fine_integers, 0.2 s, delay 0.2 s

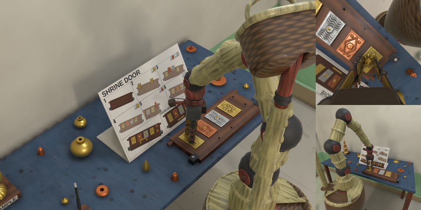R 356 -166 51, 0 0 -100, -52 85 0, 33. Base. Camera -198 1003 1422, 38 -62 -69, -85 -52 1
35586,-16563,5105,8513,-30220,-63,3318,0,0,0

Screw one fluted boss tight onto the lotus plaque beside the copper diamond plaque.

35463,-16456,5119,20839,-23465,-62,3321,1,1,1
